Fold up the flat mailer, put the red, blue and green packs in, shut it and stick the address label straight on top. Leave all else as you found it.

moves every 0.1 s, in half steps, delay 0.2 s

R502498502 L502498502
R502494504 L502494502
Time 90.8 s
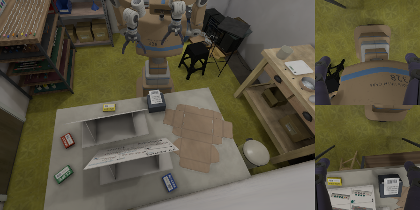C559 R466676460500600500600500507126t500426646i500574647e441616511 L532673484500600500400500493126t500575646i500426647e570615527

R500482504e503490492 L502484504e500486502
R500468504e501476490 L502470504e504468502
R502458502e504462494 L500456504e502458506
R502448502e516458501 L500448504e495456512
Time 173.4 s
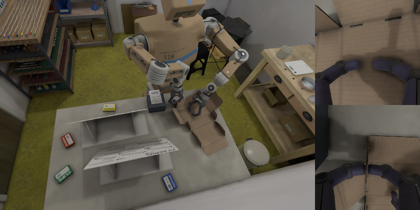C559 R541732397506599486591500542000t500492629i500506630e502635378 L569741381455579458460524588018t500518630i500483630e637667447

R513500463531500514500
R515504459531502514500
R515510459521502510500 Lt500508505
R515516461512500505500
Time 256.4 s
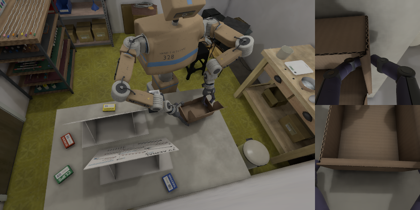C559 R552734377562575522537496407126t500411637i500592635e457661368 L600733396517591462594497534005t500511644i500490644e628638440

hold
hold
L500500504
L500502504
R496488500500500502500 L500502502
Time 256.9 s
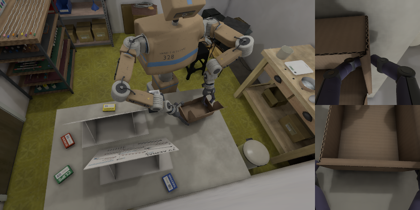C559 R552734377562575522537496407126t500412638i500587638e457661368 L600733396517591462594497534005t500511644i500490644e628638440

R488474497498498504500 L500504502
R478456498495496508500
R465440505495494510500e486446497 L500502504
R459432515495492510500 Lt500490496i500510497
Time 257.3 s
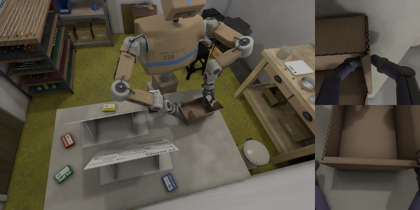C559 R551732376561576521537496407126t500412638i500587639e456659368 L600734396517591462594497534005t500511644i500490644e628639439

R460436529493486510500
R467448536493484508500 L500498502
R479464532494486504500 Lt500489495i500511496
R488480521496490502500
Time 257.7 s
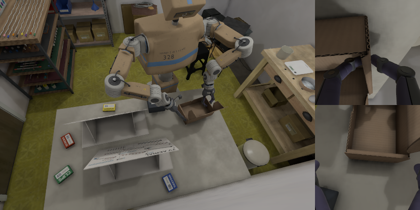C559 R542719379555581522543495410126t500412638i500587639e451648368 L600734397517591462594497534004t500511645i500490645e628639439

hold
R500496504
hold
Lt500486493i500515494
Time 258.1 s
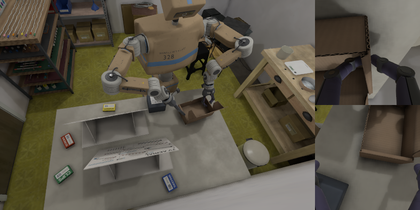C559 R539715383552583523550493414126t500412638i500587639e449645369 L600734396517591462594497534004t500511645i500491645e628639439

Lt500487494i500513495
Lt500489495i500511496
R502496504
hold
R502496504
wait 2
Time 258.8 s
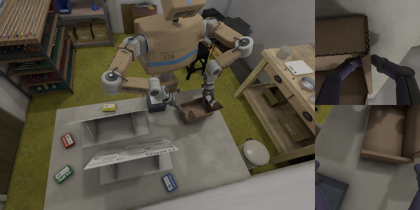C559 R539714383552583523550493414126t500412638i500587639e449645369 L600734396517591462594497534004t500511645i500491645e628639439

R502496506494494500500t500506504i500493504
R501494508488488497500t500512508i500487508
R501492512478480494500t500512507
R501492516470474494500t500511505i500489505
R503490518467470491500t500509502i500488502
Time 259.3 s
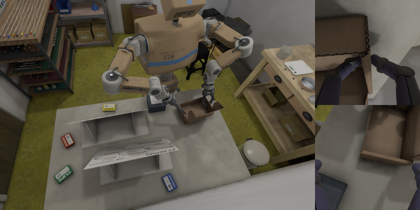C559 R539714384551583522554489416126t500417641i500582642e450644369 L600734396517591462594497534004t500511645i500491645e628639439

R503488518465466491500i500489501
R507490519464466493500t500504500i500488500
R515492517464464495500t500504500i500489500e526484496
R529492510468462498500t500510500i500489500e542480495
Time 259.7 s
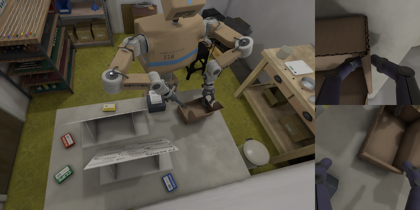C559 R540712387553584513569467436120t500430646i500567647e450642369 L600734396517591462594497534004t500511645i500491645e628639439

R544494503472462500500t500510500i500489500e557484494 Lt500487494i500512495
R554496502472460504500t500509500i500489500e571484495 Lt500485492i500516493
R558498501474460504500t500507500i500489500e574486500 Lt500489495i500510497
R562500499476460504500t500507500i500489500e580486506 Lt500488494i500512495
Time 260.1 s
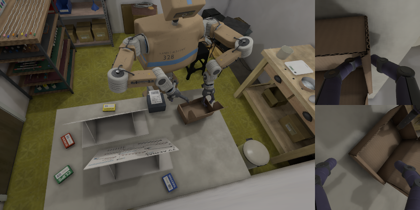C559 R547712388551586507583453472095t500441646i500552647e463637368 L600734396517591462594497534004t500511645i500491645e628640439

R571504495478462502500t500508500i500489500 Lt500485493i500516493
R579510492480464500500t500508500i500489500 Lt500488494i500513495
R585518491486466499500t500509500i500495500 Lt500489495i500511496
R589522491488470499500t500509500i500495500 Lt500488494i500513495
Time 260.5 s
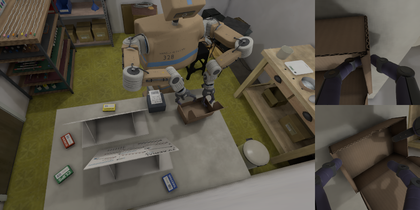C559 R560712387547588506588453503076t500448646i500541647e476635369 L600734396517591462594497534004t500511645i500490645e628640439

R591524493490472499500t500509500 Lt500489495i500511496
R586528503492480499500t500510500 Lt500487493i500515494
R577534512496488498500t500506499i500489498e577522538 Lt500484492i500519492
R557526514498496498500i500499500e558518533 Lt500482490i500522489
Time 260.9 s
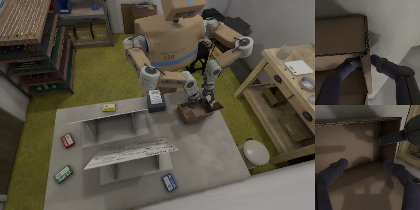C559 R579717385545589510584454528059t500459647i500534647e495639374 L600734396517591462594497534004t500511645i500490645e628640439

R535516513t500502500i500501500e536520521 Lt500480489i500526487
R513508507e515514507 Lt500478487i500529484
R502502504 Lt500483491i500521490
Lt500489494i500512495
